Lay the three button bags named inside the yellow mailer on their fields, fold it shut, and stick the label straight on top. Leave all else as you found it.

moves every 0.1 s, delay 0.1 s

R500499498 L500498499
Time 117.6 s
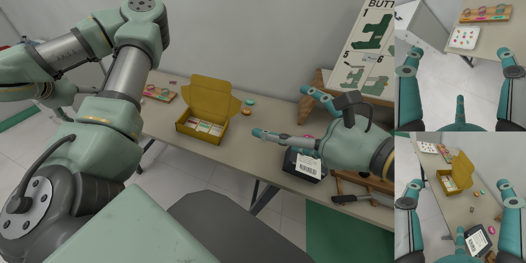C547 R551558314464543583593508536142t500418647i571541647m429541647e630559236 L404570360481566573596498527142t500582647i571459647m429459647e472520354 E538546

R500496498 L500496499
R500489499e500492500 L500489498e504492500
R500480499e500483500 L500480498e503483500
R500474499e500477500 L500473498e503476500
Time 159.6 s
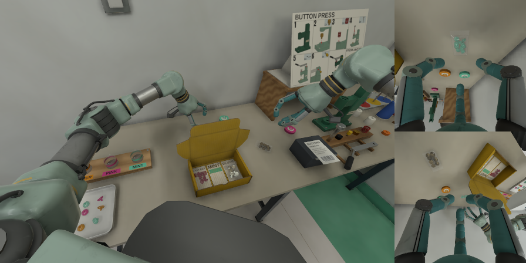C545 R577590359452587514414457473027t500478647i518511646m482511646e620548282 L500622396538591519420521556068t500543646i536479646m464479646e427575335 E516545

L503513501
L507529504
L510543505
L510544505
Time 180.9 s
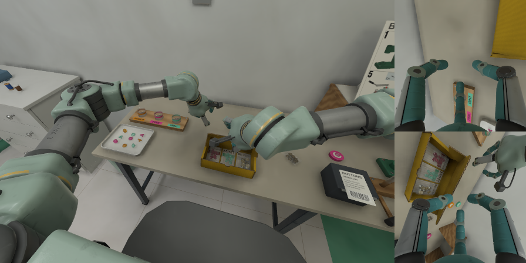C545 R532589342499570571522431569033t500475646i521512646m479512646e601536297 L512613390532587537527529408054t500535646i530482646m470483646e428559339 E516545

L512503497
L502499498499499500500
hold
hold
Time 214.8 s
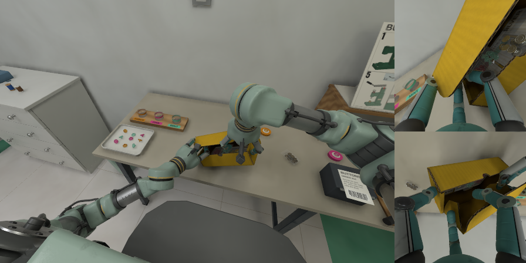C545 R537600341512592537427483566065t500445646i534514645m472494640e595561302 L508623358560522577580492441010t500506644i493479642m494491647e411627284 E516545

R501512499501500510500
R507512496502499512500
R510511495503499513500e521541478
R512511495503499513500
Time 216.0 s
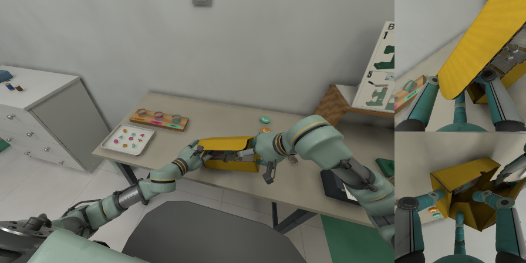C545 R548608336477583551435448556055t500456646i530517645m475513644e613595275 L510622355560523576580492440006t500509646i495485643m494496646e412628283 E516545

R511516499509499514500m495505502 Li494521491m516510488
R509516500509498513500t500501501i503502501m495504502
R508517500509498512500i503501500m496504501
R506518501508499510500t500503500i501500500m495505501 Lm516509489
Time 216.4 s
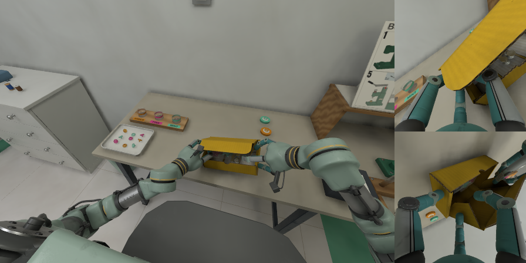C545 R552614335461572558445431548061t500457647i533520646m471515645e613612255 L510622355560524576579493440005t500511646i496486643m494497646e412628284 E516545

R505518502508499509500
R504518503508499508500t500502500e486524470
R503518503508498508500e485523472
R502516503507498507500
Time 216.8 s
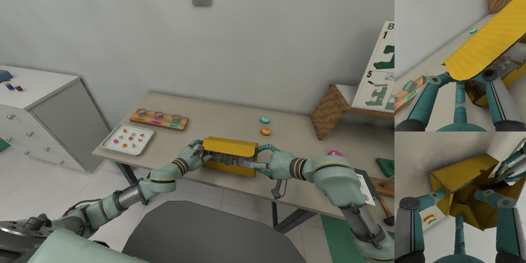C545 R554621336453562563452422541063t500458647i534520646m467517646e609621243 L510622355560524576580493440006t500512647i496486643m494497646e412628284 E516545

R501513503506499506500
R500507502505500504500
hold
R499499501
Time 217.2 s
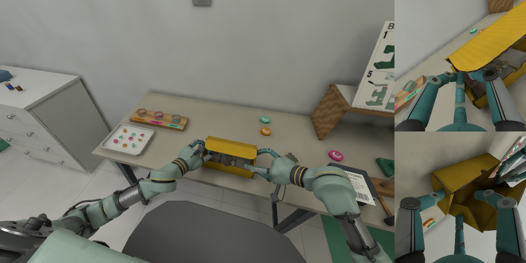C545 R555626336449555566457417535063t500458647i534519646m466517646e606624238 L510622355560524577580493440006t500513647i496486643m495497645e413628284 E516545

hold
hold
L501499498t500486493i493515493m513508491
L500498498t500495496i502509497m503502496e501501497
R500498500 L499498499t500504499i514502502m491495500e501502495
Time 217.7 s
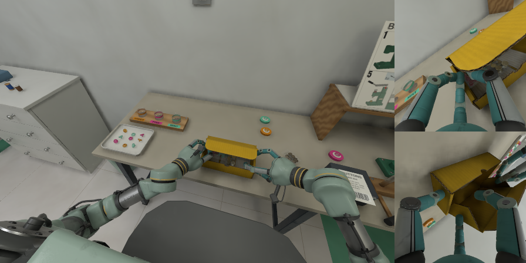C545 R555626336449554566457417535063t500458647i534519646m466517646e606624237 L510622355560524577580493440007t500513647i496486643m495497645e413628284 E516545

R502498500 L497497500t500507499i518499503m487493501e501502495
R505498499m500502500 L496497501t500508500i514498502m486492502
R506498498i501501501m499502501 L495496502t500505501i511502502m489494502
R507499497 L495496501
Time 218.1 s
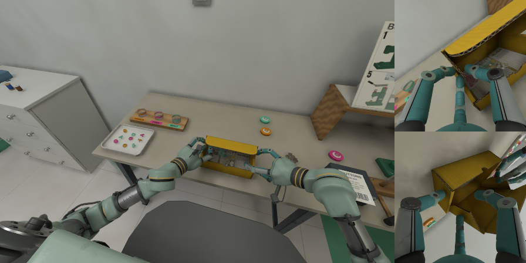C545 R556626336448554567457416535064t500459647i534519646m465519646e606624237 L509622355561524576579492439022t500520646i512486646m484490646e413629282 E516545

R507499497i501501500m499501500 L496497501i503502501m498499501
R506499498 L497497500t500499500i501502500m502501500
R504498498 Li500501500m503502500
R502498499
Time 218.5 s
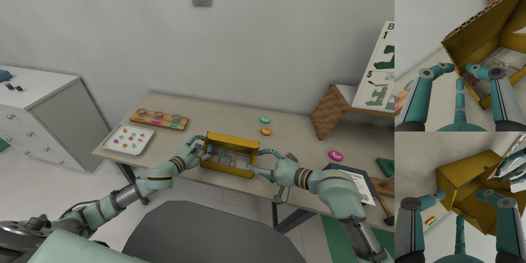C545 R559626336448554567457416534066t500459647i535520646m464520647e609623235 L508621356561523576579492439028t500521647i518489647m480488647e411628282 E516545

L500499500
hold
hold
hold
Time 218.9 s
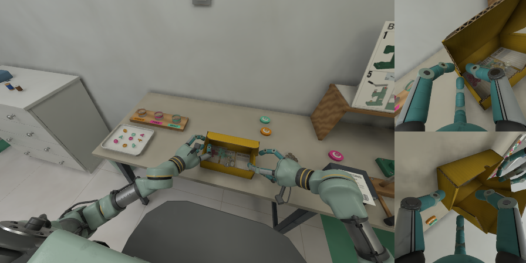C545 R559626336448554567457416534066t500459647i535521646m464520647e609623235 L508621356561523576579492439026t500521647i518490647m481489647e411628283 E516545

R504499498499500500500t500504500i497498500m504498500 L496497493
R509499496498500501500t500505500i496498500 L493496486
R513500496497500502500t500505500i496498500m504498500 L491495479
R514501497496501503500t500505500i496498500m504498500 L492495476
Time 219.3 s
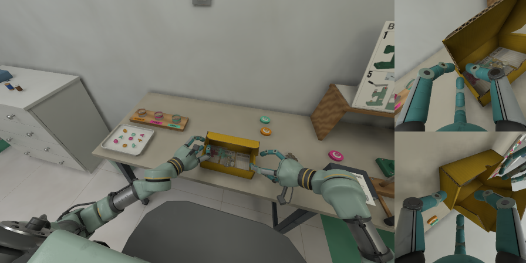C545 R561626335448554566458417536059t500463647i533519646m467519647e610622235 L506620353561523576579492439026t500521647i518490647m481489647e410628281 E516545

R513501499494501504500t500505500i496498500m504498500 L497496475501500503500e496502489
R513502501492502505500t500505500i496498500m504498500 L502498477503501506500t500495500i496502500m504502500e500502494
R512502503490502505500t500505500i496498500m504498500 L507499483505502512500i495503500m505503500
R510503503489502506500t500505500i496498500m504497500 L511500490507503516500t500495500m505503500
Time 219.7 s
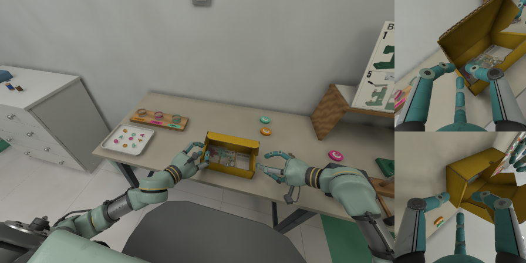C545 R566627335446557562464418545047t500470647i528516646m472516647e615618235 L506620344560525576579499438019t500517647i515491647m484491647e409629277 E516545

R509502504490502506500t500505500i496497500m504497500 L513499494508504519500t500496498i494503497m506503497
R508503504490502506500t500505500i496497500m504498500 L514499496508504520500t500499500i499500500m501501500
R506502504490502506500t500505500i496498500m504498500 L514499497508504521500
R506503504490502506500t500505500i496498500m504498500e502494513 L515500498507503521500e526501522
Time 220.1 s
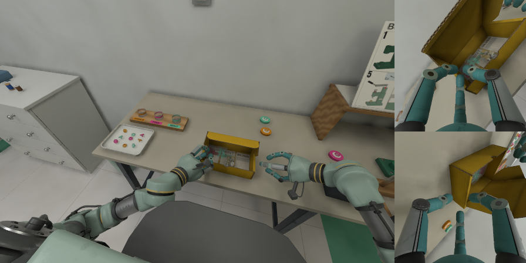C545 R569628336443560556470422555037t500475647i524514646m476514647e617615238 L510620343557531576574521436012t500514646i512493646m488493646e413630281 E516545

R506502505490502506500t500505500i496498500m504498500e501495513 L517502501505502520500
R505503505490502506500t500505500i496498500m504498500 L520503504502500519500
R504502505490502506500t500505500i496498500m504498500 L521505508498499515500
R504503505490502506500t500505500i496498500m504497500 L522506510495497511500
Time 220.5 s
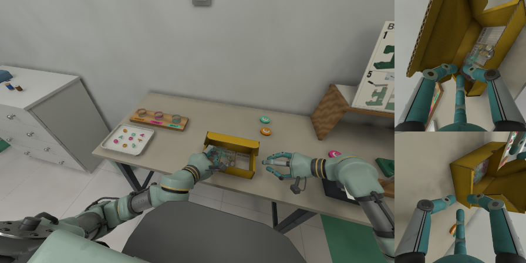C545 R571630338439563549479428566024t500482647i519511646m481511647e618612243 L518622344549542577564543436014t500515647i513492647m487492647e429631289 E516545

R505503506490502506500t500505500i496497500m504497500 L519508513492496508500
R504503507490502506500t500505500i496497500m504497500 L517508513491496506500
R503504507490502505500t500505500i496497500m505498500 L510505509
R502503508490502505500t500505500i496498500m505498500 L504502504
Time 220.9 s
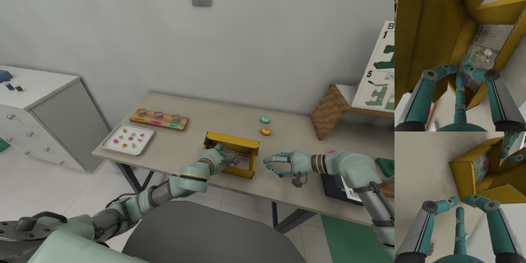C545 R573632341435564542486436575013t500489647i514508647m486508647e618610248 L524625349541553574563543435014t500515647i513492647m487492647e442632292 E516545

R501502505t500505500i496498500m505498500
Rt500505500i496498500m505497500
Rt500504500i496497500m505497500
R499498499500500500500i495497500m505497500
